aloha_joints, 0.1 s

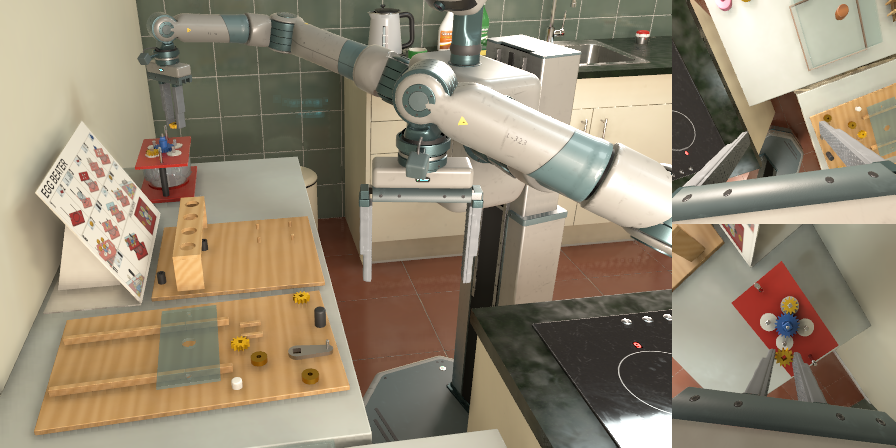R joints 114 68 -108 76 -83 97 -25, 582 -622 179, -1 0 -100, 53 -85 0, 33. L joints 130 80 -101 118 110 -111 107, 413 474 264, 0 0 -100, 91 -42 0, 128. Torso joints 662. Base. Camera 807 1164 743, -33 -83 -46, -93 37 -1
[2.263, 1.393, -1.763, 2.060, 1.920, -1.939, 1.859, 1.00, 1.996, 1.192, -1.886, 1.324, -1.446, 1.691, -0.442, 0.25, 0.662, 0.000, 0.000, 0.000]

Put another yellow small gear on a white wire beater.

[2.263, 1.393, -1.763, 2.060, 1.920, -1.939, 1.859, 1.00, 1.989, 1.187, -1.887, 1.322, -1.445, 1.683, -0.439, 0.21, 0.662, 0.000, 0.000, 0.000]
